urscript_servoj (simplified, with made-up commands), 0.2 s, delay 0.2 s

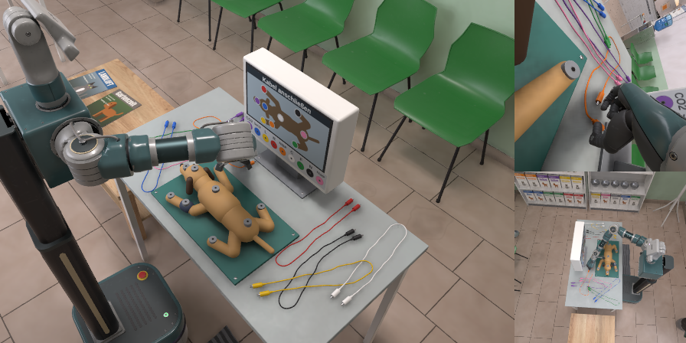R joints 91 25 -139 83 -7 4 70, 584 -39 19, 35 -4 -94, 10 100 0, 13, tips 18 27 107, 17 67 107, 6 43 74, -10 40 66, -22 39 59. Torso joints 753. Base. Camera -40 -985 1209, 39 55 -74, 82 -58 0
servoj([1.5863, 0.4448, -2.4190, 1.4569, -0.1305, 0.0631, 1.2173])
rq_move(221)
set_thumb([0.018, 0.027, 0.107])
set_index([0.017, 0.067, 0.107])
set_middle([0.006, 0.043, 0.074])
set_ring([-0.010, 0.040, 0.066])
set_little([-0.022, 0.039, 0.059])
set_torso([0.753])
set_base([0.000, 0.000, 0.0000])

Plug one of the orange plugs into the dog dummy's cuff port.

servoj([1.6497, 0.3854, -2.5004, 1.5855, 0.0469, -0.2589, 1.3528])
rq_move(220)
set_ring([-0.010, 0.040, 0.065])
set_little([-0.021, 0.039, 0.059])
